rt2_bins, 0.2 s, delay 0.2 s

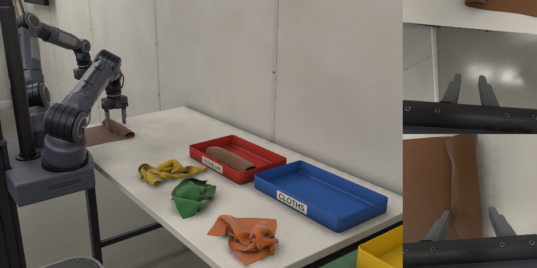R 431 263 842, 1 0 -100, 100 0 1, 66. L 413 526 942, 10 1 -100, -100 0 -10, 30. Base. Camera -380 -1702 1504, 51 79 -33, 84 -55 -2

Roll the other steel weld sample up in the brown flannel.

0 128 128 128 128 128 128 102 128 128 128 128 128 128 185 128 128 128
